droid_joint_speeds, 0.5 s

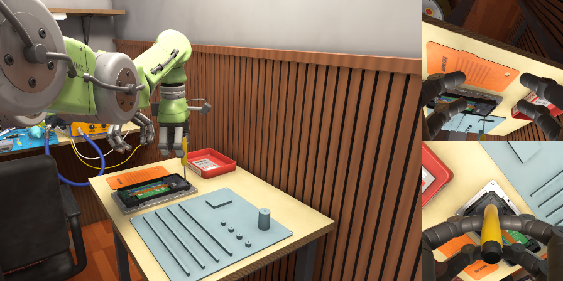R joints -37 26 33 44 134 128 -52, 516 128 922, 0 -1 -100, -73 -68 0, 11, tips 19 -14 130, 18 13 131, -18 6 130, -18 -6 130. L joints 30 8 30 67 149 144 -66, 506 323 895, 9 -42 -90, 98 22 0, 60, tips 18 38 138, 18 -38 139, -18 -39 139, -18 38 139. Torso joints 767. Base. Camera 116 -478 1218, 61 72 -34, 76 -65 0

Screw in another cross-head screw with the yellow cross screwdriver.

[0.03, 0.32, -0.43, 0.08, 0.03, -0.04, 2.16, 1.00, 0.000, 0.000, 0.000, 0.000, 0.000, 0.000, 0.000, 0.000, 0.000, 0.000, 0.000, 0.000, 0.00, 0.00, 0.00, 0.00, 0.00, 0.00, 0.00, 0.52, 0.000, 0.000, 0.000, 0.000, 0.000, 0.000, 0.000, 0.000, 0.000, 0.000, 0.000, 0.000, 0.000, 0.000, 0.000, 0.000]
